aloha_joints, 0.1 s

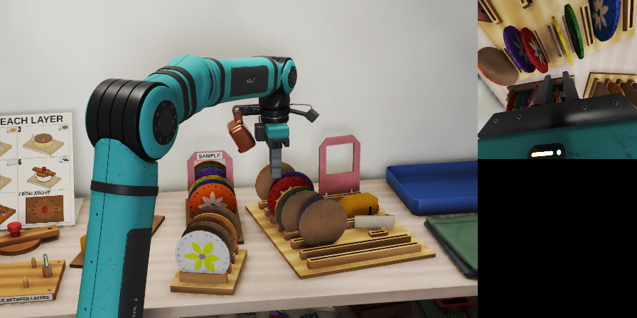R joints 30 13 86 0 81 -122, 696 -365 158, 0 0 -100, -100 -4 0, 22. Camera -861 -190 716, 95 -6 -32, -7 -100 -3
[0.523, 0.232, 1.499, 0.005, 1.405, -2.136, 0.20]

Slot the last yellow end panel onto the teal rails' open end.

[0.583, 0.314, 1.399, -0.002, 1.420, -2.239, 0.20]
